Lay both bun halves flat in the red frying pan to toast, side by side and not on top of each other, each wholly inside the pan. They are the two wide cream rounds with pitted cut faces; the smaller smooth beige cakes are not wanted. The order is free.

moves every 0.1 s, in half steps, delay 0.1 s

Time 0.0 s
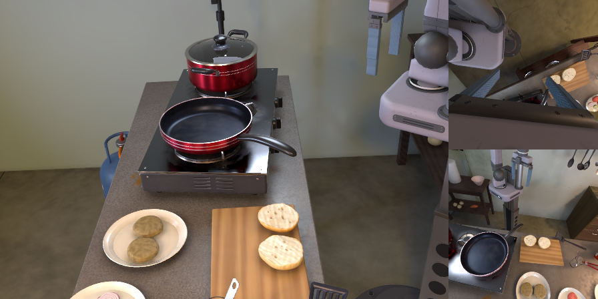C533 R584642555501600500441501420128e636583608

hold
R496506495498504499500
R488518486494508498500
R475532477491514496500
R467544468488520493500
R458554459483526493500
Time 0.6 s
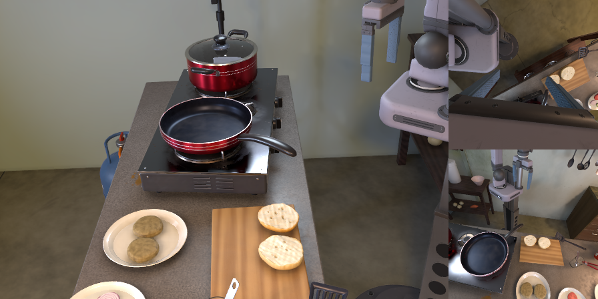C533 R579648550504600494433498426128e633583606

R454560454480528493500
R453562453480530493500
R450562453479530492500
R450562453478530493500
R450560453479530495500
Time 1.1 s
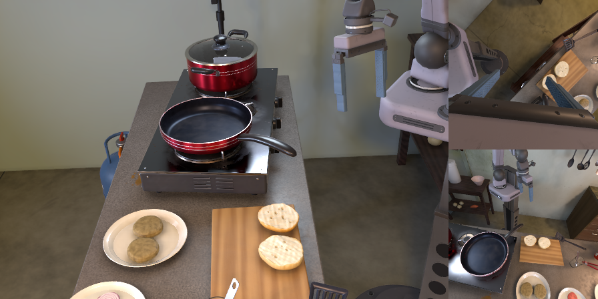C533 R566665538507596474415492448128e623584599

R452560454479532495500
R450558453479532495500
R450558453478530496500
R450556453478530496500
R450554453478532496500
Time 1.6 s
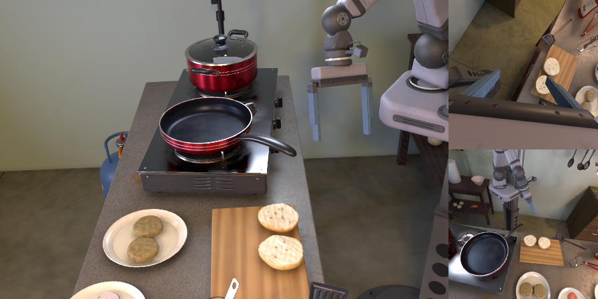C533 R553681525502590456403490477128e612587593

R450552453480532497500
R449550455480532497500
R449550455480532497500
R447550454481532499500
R447548454484532498500
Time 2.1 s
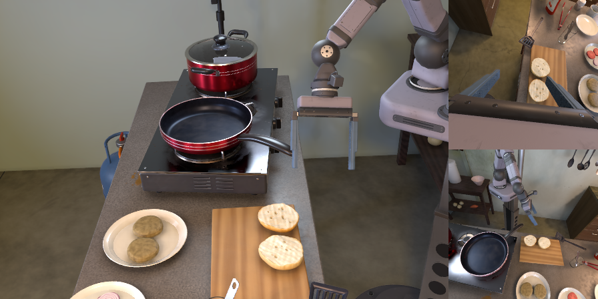C533 R538696512487580441401493511128e601594587

R446548452484534498500
R446548452484534498500
R444550454484532498500
R443552456486532499500
R451550459487528501500
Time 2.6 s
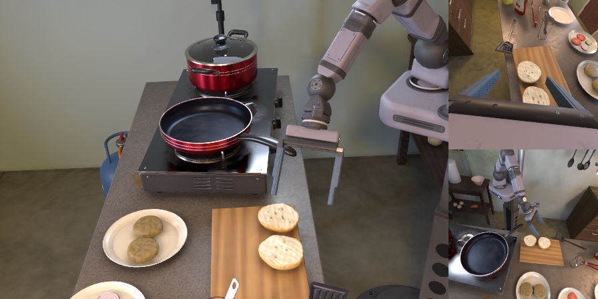C533 R524709502472573438408498539128e590605577

R464544464490520500500
R476532472494512501500
R485522479496506502500
R492514487
R498506493
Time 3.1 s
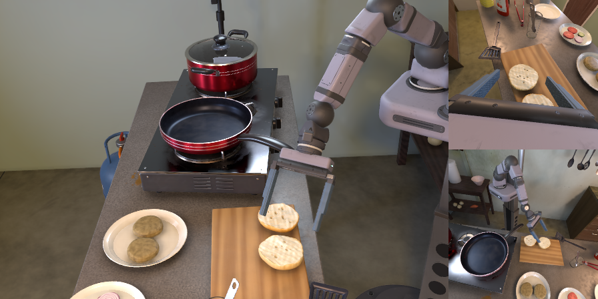C533 R518718496465570438413500549128e586613571

hold
hold
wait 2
R495516496500502500500
R488534489
R484552478499500502500
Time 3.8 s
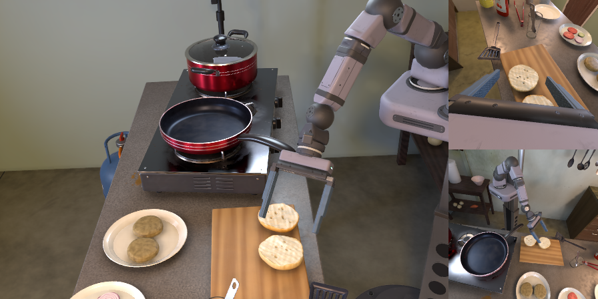C533 R517720495465570438413500550128e584616570

R480558470
R481554469
R483542473
R490528480
R494516488498502499460
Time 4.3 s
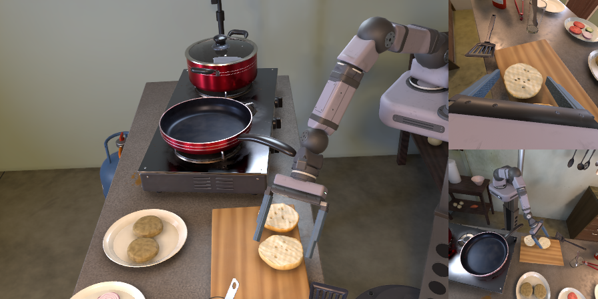C533 R513733488464569437413500549128e580629564

R495508494498502499460
R495506496500500500465
hold
hold
hold
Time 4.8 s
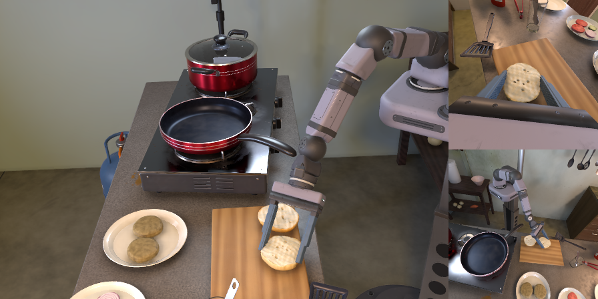C533 R512735487464569437413500550088e579631564

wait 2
R500484500
R500464500
R492444507500502500500
R484432518500504500500
R472426534499506502500
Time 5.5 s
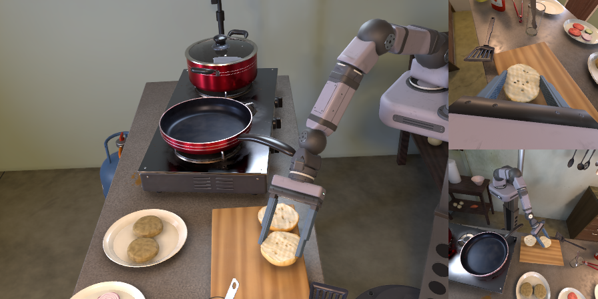C533 R510724488463569438414500551087e581624566

R467430545499508502500
R469446542500506500500
R477466531500504500500
R487486515
hold
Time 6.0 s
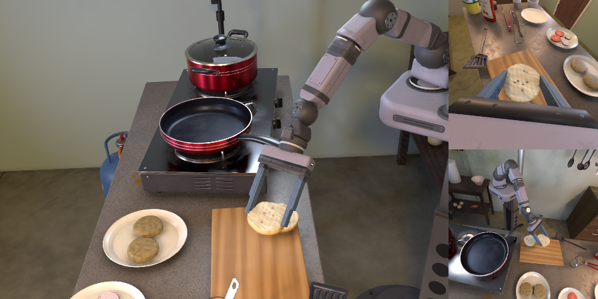C533 R503712497460568439416500555087e582616573

R500500500
hold
R499498502
R491488513
R480474527500502500500
R468460551500504500500
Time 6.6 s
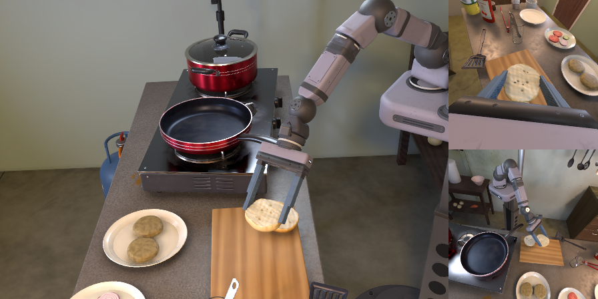C533 R502710499460568439417500555087e582615575

R459450566498506499500
R450444578499508502500
R447444582500510500500
R447448585500512500500
R448450588500514500500
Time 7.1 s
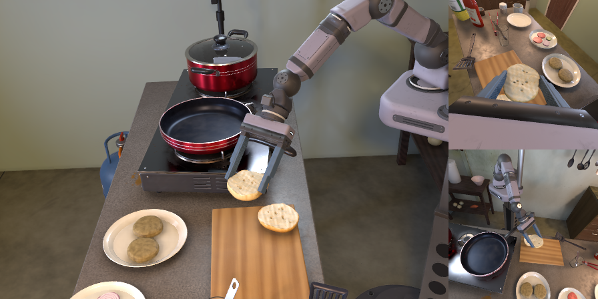C533 R490697518455568442421500561087e582609586

R446452590500514500500
R445456591500514500500
R444462593500516500500
R446468594500516500500
R444478596502518501500
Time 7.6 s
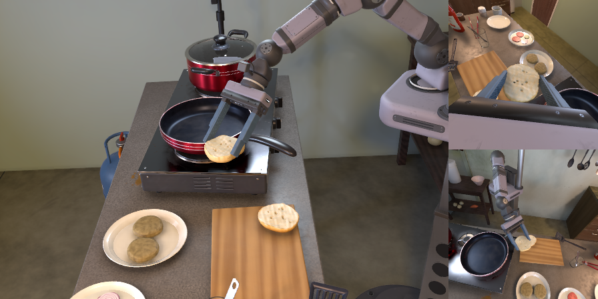C533 R474684545447568449431501572087e581607595

R444488600503518500500
R444500600501518498500
R445510598500520500500
R447524592500520500500
R451534583500518500500
